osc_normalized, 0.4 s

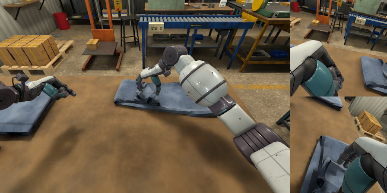R 816 -21 88, -1 -1 -100, 43 90 -1, 79, tips 21 8 153, 30 108 155, 6 108 154. L 697 338 161, 20 -65 -73, -95 -30 0, 0, tips 30 -55 100, 26 -60 154, 9 -54 93. Base. Head 0 43. Camera 221 0 592, 73 0 -68, 0 -100 0

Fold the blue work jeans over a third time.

[0.002, 0.014, -0.041, 0.000, 0.000, 0.000, -0.33, 0.000, 0.000, 0.000, 0.000, 0.000, 0.000, 0.000, 0.000, 0.000, 0.001, 0.004, -0.001, 0.000, 0.000, 0.000, 1.00, 0.000, 0.000, 0.000, 0.000, 0.000, 0.000, 0.000, 0.000, 0.000, 0.000, 0.000, 0.000, 0.000, 0.000]
